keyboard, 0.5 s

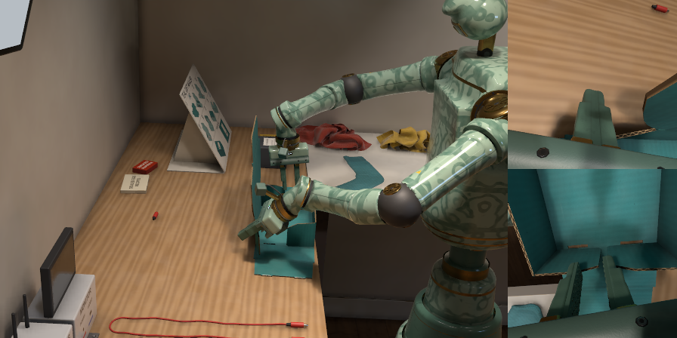R 142 794 1860, 13 99 1, -99 13 -3, 25. L 9 815 1577, -71 67 22, 20 -10 97, 0. Base. Camera 874, 2 37 93, 100 -4 0

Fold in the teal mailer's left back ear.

L> d62 f5 w4 i3 e4 l15
